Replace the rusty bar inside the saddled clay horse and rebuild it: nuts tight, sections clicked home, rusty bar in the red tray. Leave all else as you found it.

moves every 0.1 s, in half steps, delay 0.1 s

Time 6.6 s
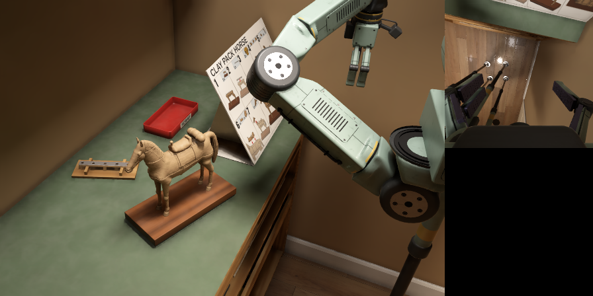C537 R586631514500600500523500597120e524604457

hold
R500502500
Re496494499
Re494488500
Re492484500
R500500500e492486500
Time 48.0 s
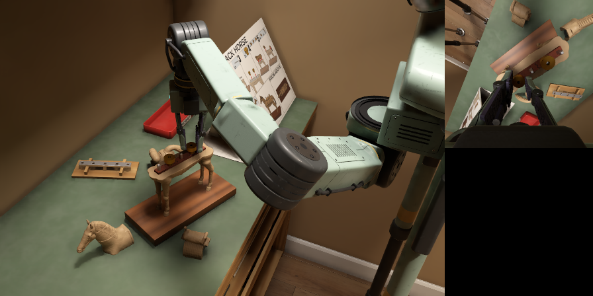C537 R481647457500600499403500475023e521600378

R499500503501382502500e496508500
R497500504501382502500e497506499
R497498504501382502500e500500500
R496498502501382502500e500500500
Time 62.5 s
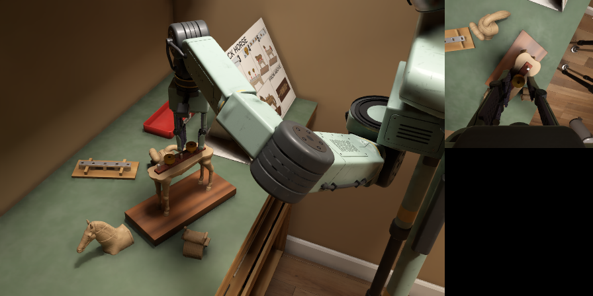C537 R482646458500600500598500481032e523597378

R497502499500616500500
R498500501500618500500e466558503
R500500500500618500500e481532502
R500502500500618500500e495508503
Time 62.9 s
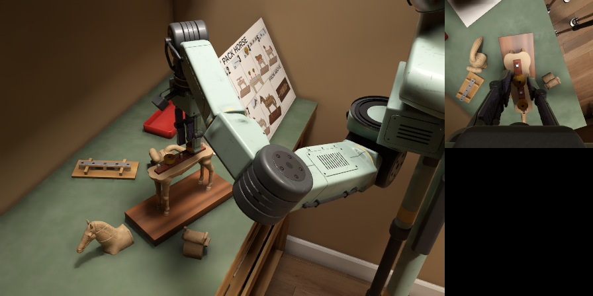C537 R481646458500600501549501413032e517608378

R502500499498616501500e500498500
R500500500500618500500e501496502
R498500501500618500500e496504502
R500500500500620500500e500500500
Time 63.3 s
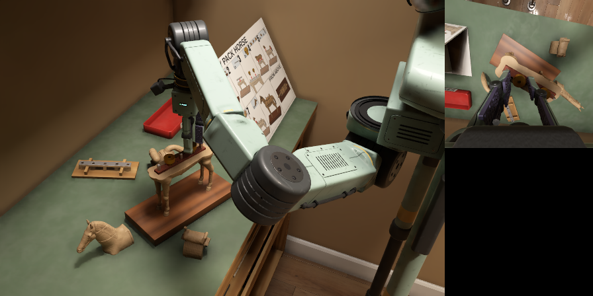C537 R481647458500600500463500407032e517609378

R500500500500618500500e504494498
R500500500502618499500e500500500
R498500501502620499500e500500500
R498502501501618502500e497508499
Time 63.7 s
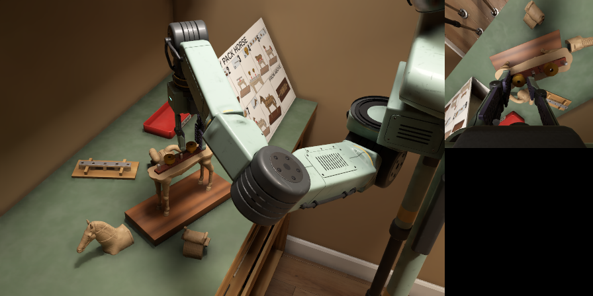C537 R481647458500600500404500472032e517609378

R501500502501616502500e500500500
R501500502500618500500e504490500
R500500500500616500500e500500500
R502500499500618500500e500500500
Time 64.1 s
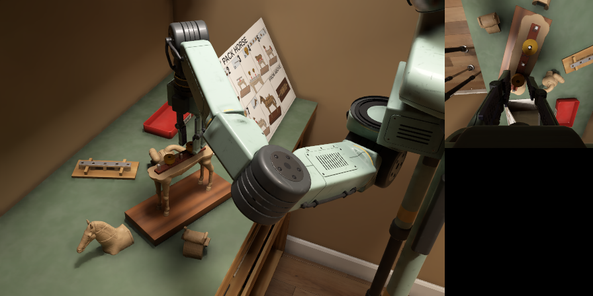C537 R481647458500600500418500557032e517609378

R500500500500618500500e498504501
R500500500500616500500e498502501
R500500500500620500500e503494501
R500500500500608500484e500498500
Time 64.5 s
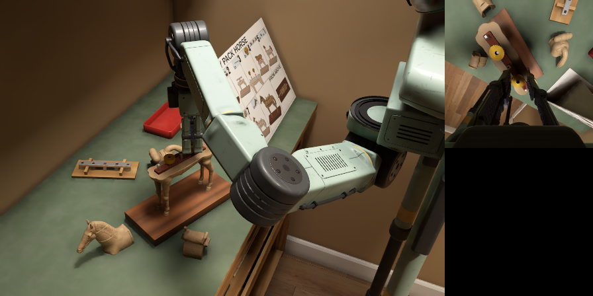C537 R481647458500600500492500600032e516610378

R502500499500570500500
R500500500500524500500
hold
hold
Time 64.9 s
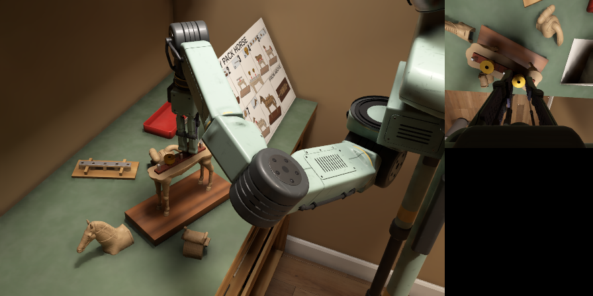C537 R481647458500600500534500594024e516610378

hold
hold
R501500502500500500490
R501500502500492500500
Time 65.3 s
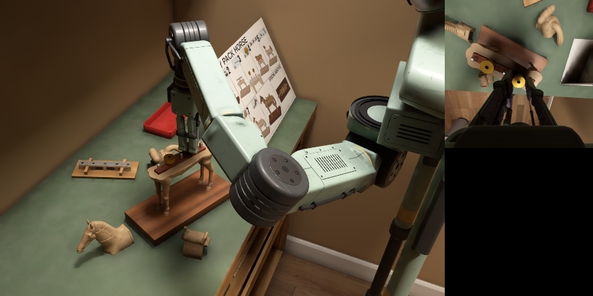C537 R481647458500600500534500594023e516610378

R501500502500450500500
R501500502500404500500
R499500503500382500500e531444501
R499500503500384500500e523460502
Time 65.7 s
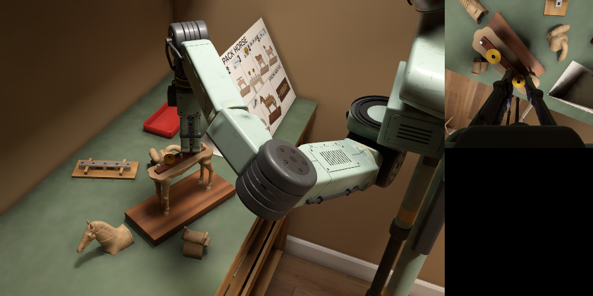C537 R481647458500600500486500599023e518606378

R500500500500384500500e510484502
R500500500500380500500e502498499
R500500500500380500500e496506500
R501500502500382500500e498502501
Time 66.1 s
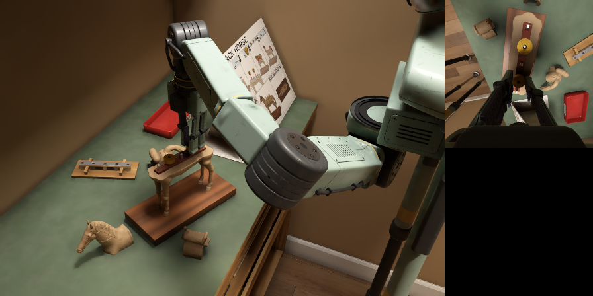C537 R481647458500600500414500552023e522600378

R501500502500380500500e501498502
R500500500500382500500e496506500
R500500500500384500500e502496499
R501500502500382500500e503494501
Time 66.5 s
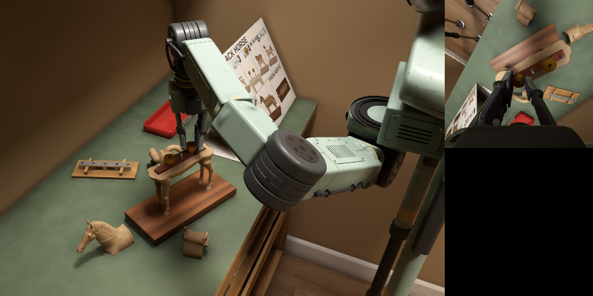C537 R481647458500600500406500465023e521601378

R501500502500382500500e498504501
R501500502500382500500e498502501
R501500502500384500500e500498500
R501500502500382500500e497504499
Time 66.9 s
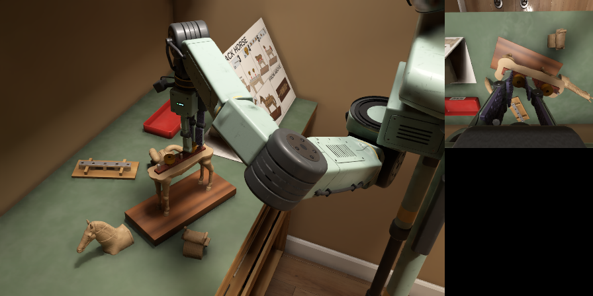C537 R481647457499600500469500405023e521601378

R501500502500382500500e503496501
R501500502500382500500e503494501
R501500502500380500500e498502501
R501500502500384500500e498502501
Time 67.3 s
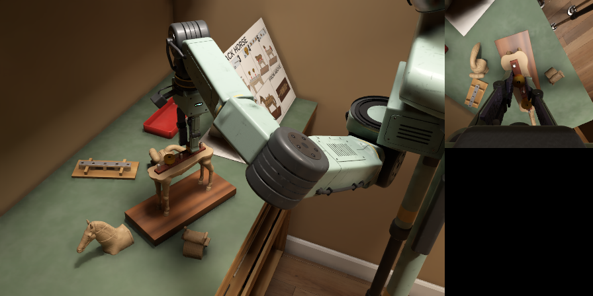C537 R482647458499600500555500416023e522600378

R501500502500382500500e501498502
R501500502502392499500
R500498500502432499500
R500498500500474500500
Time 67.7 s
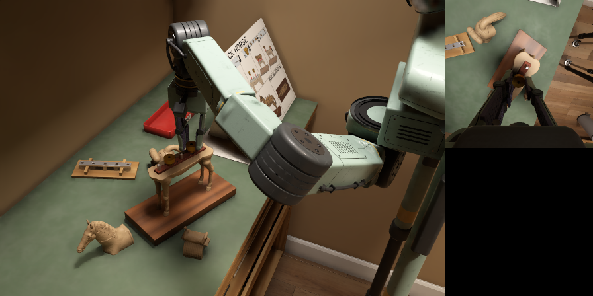C537 R482647458500600500599500483023e523598378

R501496502
hold
hold
hold
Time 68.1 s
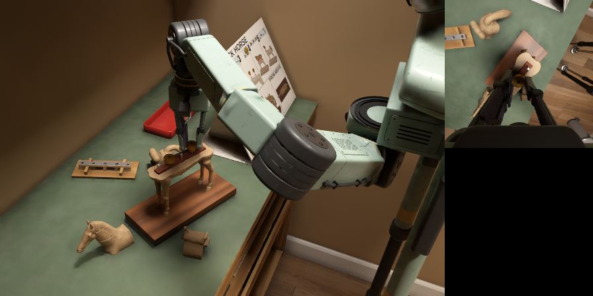C537 R482646458499600500599501488023e524596379

R500498500
R500496500500502500500
R498486501500510500500e494506501
R496474502500524500500
R483474501502554499500
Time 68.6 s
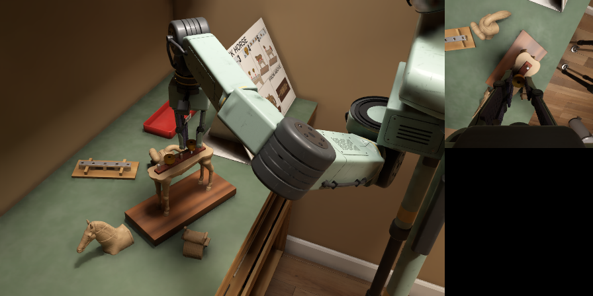C537 R481645458499600500599501485023e523597379

R466478503500584500500
R443496505500600500500
R426514506500606500500
R412534506498606501500
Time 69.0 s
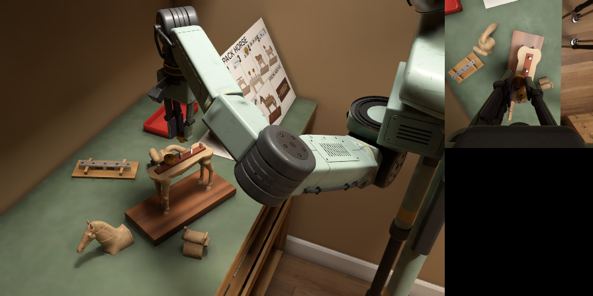C537 R474640459500600501576500435023e516603382

R406548507499600503500e458528538
R407560509501598502500e463530535
R409568508502596504500e468522535
R415578507502596504500e471528532
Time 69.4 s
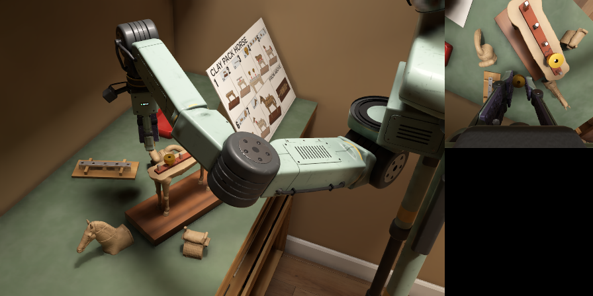C537 R455650460501600500508500400023e506612390

R427580504500592504500
R437592503502594504500
R451598503502592504500
R470596503499574503500
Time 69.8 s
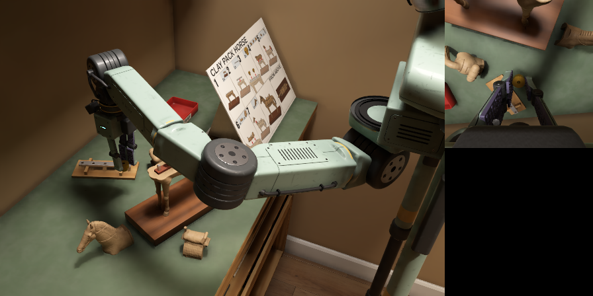C537 R438668462501600500440501420023e499621397

R487584502499552503500
R496556500501528502500
R499532498
R502514499
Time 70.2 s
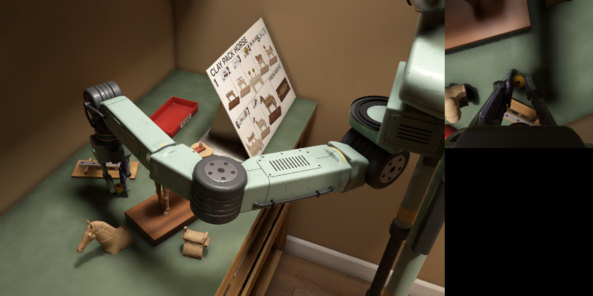C537 R434686462500600500413500451023e497631398

R500504500
hold
hold
R500504500500500500515
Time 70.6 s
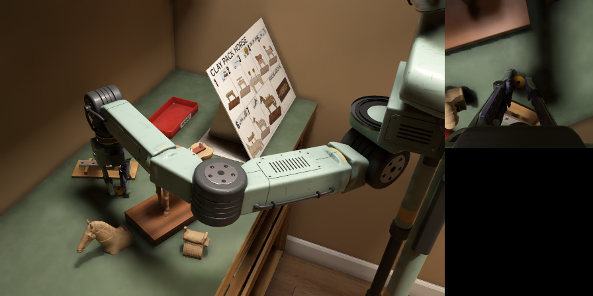C537 R434687462500600500413500451023e497631398

R500502500500500500511
hold
hold
hold
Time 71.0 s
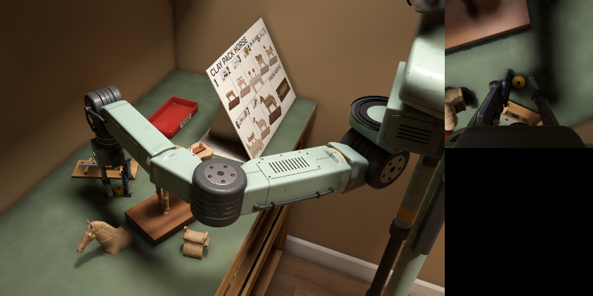C537 R434688462500600500413500451037e497631398

hold
hold
hold
hold
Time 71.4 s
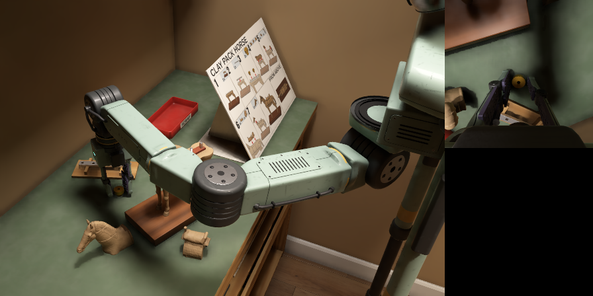C537 R434687462500600500413500451034e497631398

R500474500
R502444499500508500500
R505418497500536500500
R511408495500564500500
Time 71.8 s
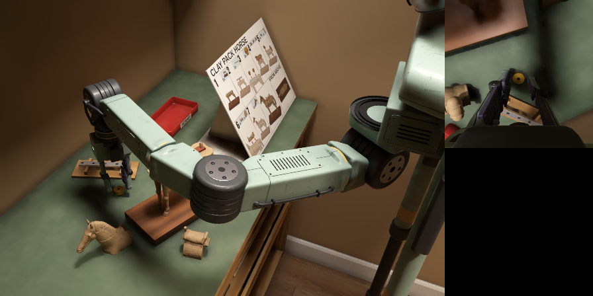C537 R434681462500600500411500454034e497628398

R523404492500580500500
R533404486500588500500e522442485
R544412481500592500500e525444479
R553418477499596498500e528462471
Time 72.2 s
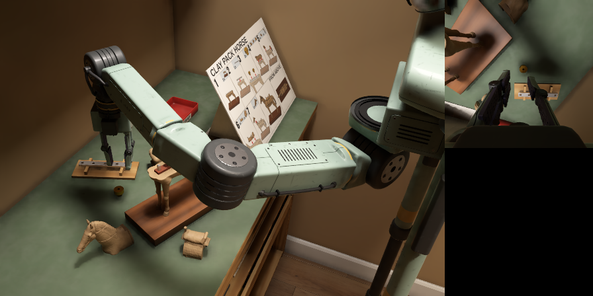C537 R439661460499600500400499508034e501618396

R559430474499598498500e535462466
R564440472499600498500e540462463
R566452471499600498500e537480461
R564464472501598497500e537486461
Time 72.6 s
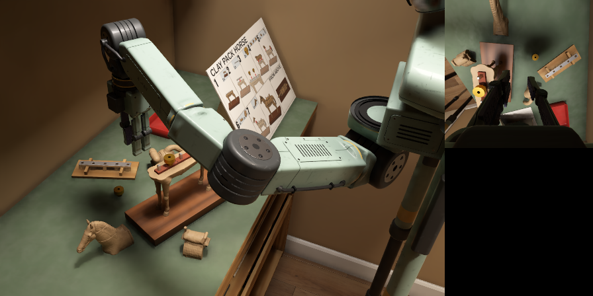C537 R451645455499600500432499573034e508609389

R559478474501596497500e536488463
R553486477499596498500e530498466
R544496481499598498500e527498472
R535508486499594498500e517510479
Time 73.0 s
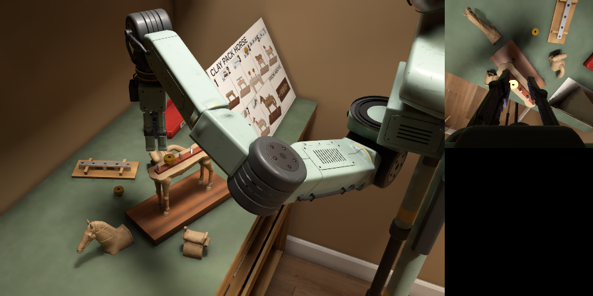C537 R465638449499600500500500600034e516607380

R523512492499580498500e502524486
R509512496501558497500e493526494
R502508499499532498500
R500504500500510500500
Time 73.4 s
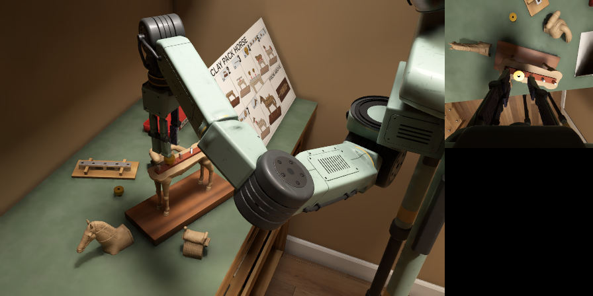C537 R470640447500600500556500583034e518610376

R501500502
hold
hold
R500514500500498500500e507490497
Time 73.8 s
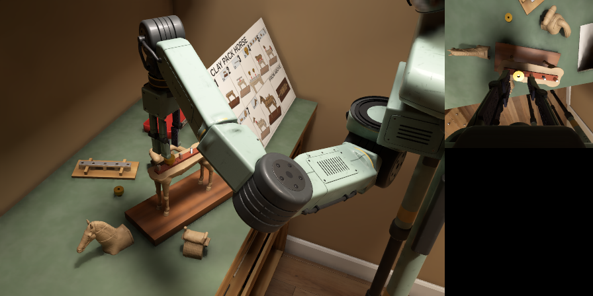C537 R470641447500600500560500580034e517611376

R498528501500496500497e514484493
R500528500e511490495
R500522500e505500496
R499512498
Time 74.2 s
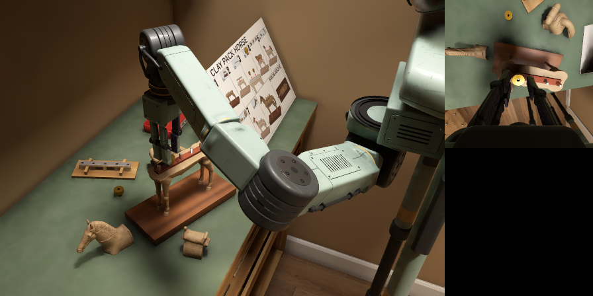C537 R470646447500600500559500581031e519609375

hold
hold
R501500502500500500485
hold
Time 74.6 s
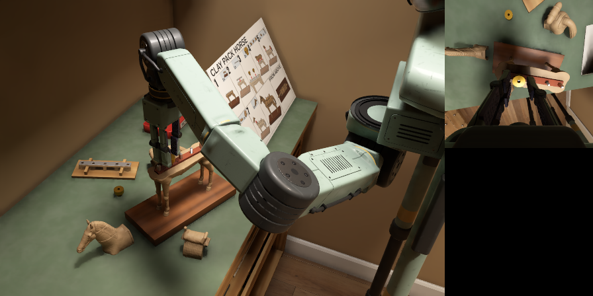C537 R470647447500600500559500581031e519609375

hold
hold
hold
hold
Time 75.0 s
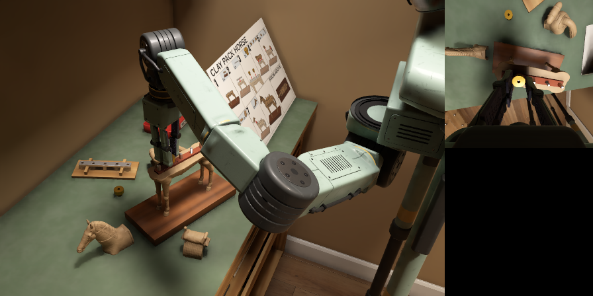C537 R470647447500600500559500581024e519609375

R500498500500500500490
hold
hold
hold
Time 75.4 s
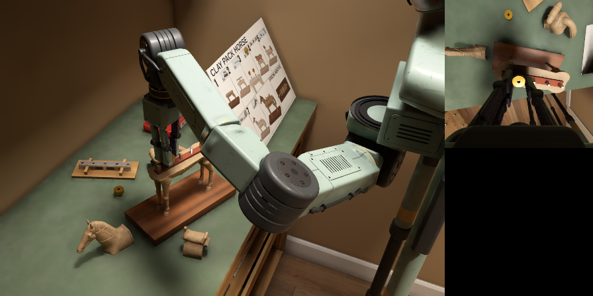C537 R470647447500600500559500581023e519609375

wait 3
R500496500
hold
hold
R500496500500450500500
R500496500500400500500
R500496500500382500500
R500496500500380500500
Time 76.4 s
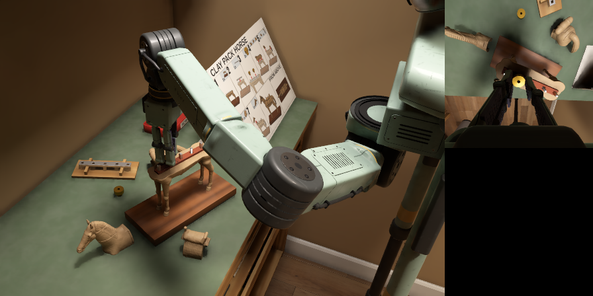C537 R470647447500600500526500597023e521606375

R500496500500384500500e512476506
R500496500500384500500e498504501
R500496500500382500500e498502501
R500496500500382500500e498500501
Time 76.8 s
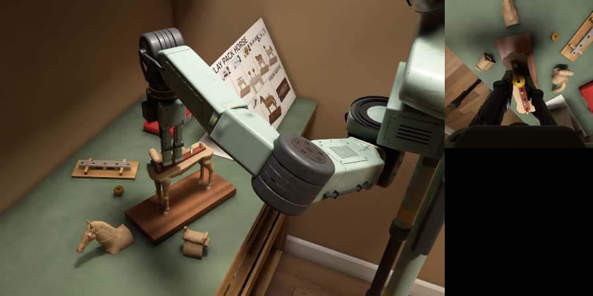C537 R470647446500600500440500580023e524601375

R500496500500382500500e498500501
R500496500500380500500e501496502
R500496500500382500500e499498503
R498496501500382500500e502492504
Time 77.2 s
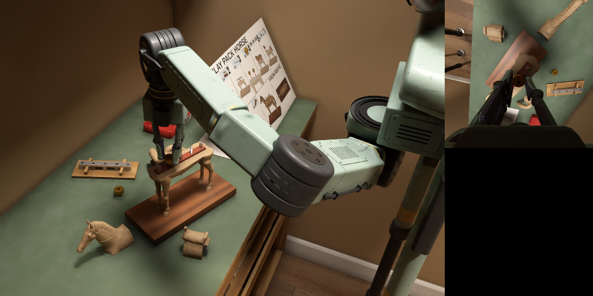C537 R470647446500600500400500503023e524601375

R498496501500384500500e498500501
R500496500500382500500e500500500
R498496501500380500500e502498499
R498496501500380500500e500500500
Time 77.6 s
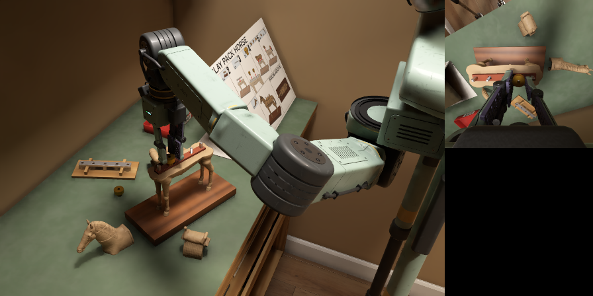C537 R470647446500600500435500424023e524601376

R498496501500380500500e503494501
R500496500500382500500e502500499
R500496500498382501500e499504498
R500496500498382501500e500500500
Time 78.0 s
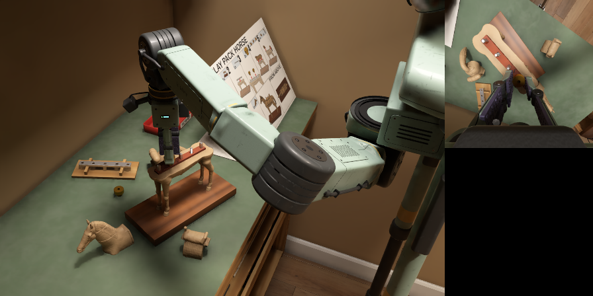C537 R470647446500600500519500402023e524601376

R500496500498380501500e498500501
R500496500498382501500e503492501
R500496500500384500500e501496502
R500496500500390500514e504492503
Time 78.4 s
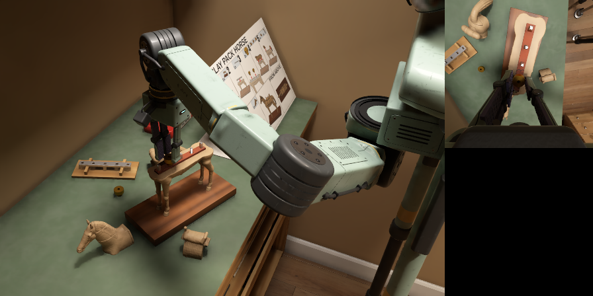C537 R470647447500600500588500453023e524601375

R500496500500432500509
R500498500499476498500
R499502498499496498500
R500502500500508500500
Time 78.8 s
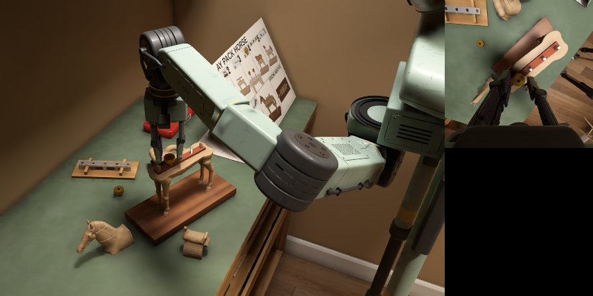C537 R470646447500600500600500505032e525599376

R502500499500550500500
R502500499500594500500
R498500501500614500500
R498500501500618500500
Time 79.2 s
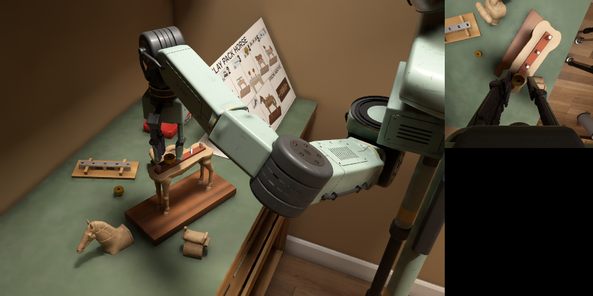C537 R470646446500600500595500468032e523603375

R500500500500618500500e488526497
R500502500500618500500e495514498
R500500500500616500500e502498499
R500500500500616500500e499506498
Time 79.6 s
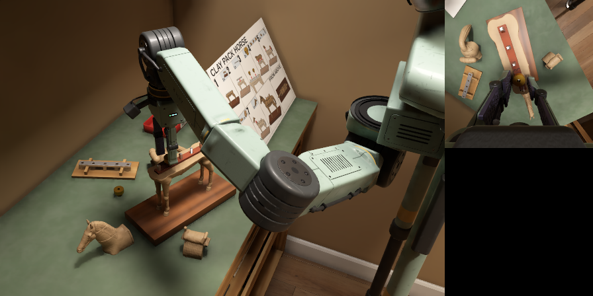C537 R470646446500600500534500406032e519609375

R500500500500620500500e502498499
R498500501500618500500e502498499
R500498500500616500500e502496499
R500500500502618499500e500500500
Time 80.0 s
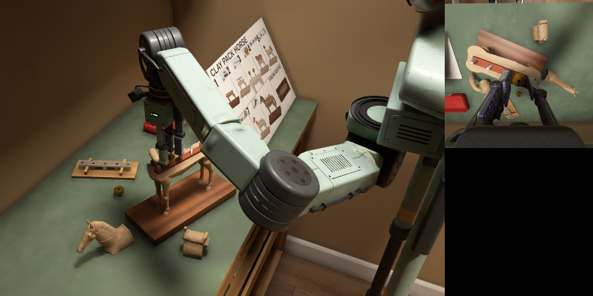C537 R470646446500600500448500414032e519609375

R500502500502620499500e502500499
R500500500500618500500e497508499
R500500500501620502500e498502501
R500500500500618500500e503494501
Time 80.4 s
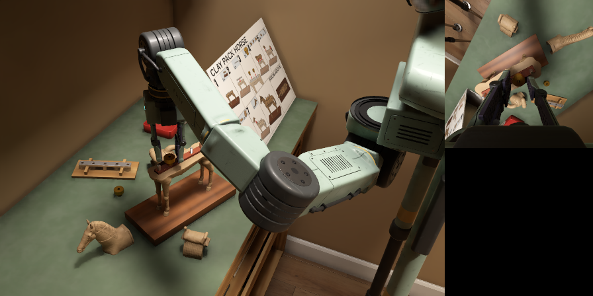C537 R470646446500600500401500487032e519610375

R500500500500618500500e500500500
R499500503500618500500e500500500
R501500502500618500500e498502501
R502500499500620500500e505494497
